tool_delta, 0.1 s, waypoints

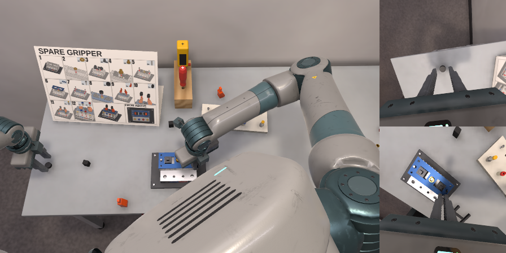R 32 973 337, 2 100 1, 86 -2 52, 7. L -508 1017 357, 0 100 0, -2 0 100, 39. Base. Camera 1053, 1 90 44, 100 -1 0

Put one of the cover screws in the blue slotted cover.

R500500506500500500493 L500500500500500499500 B500500500
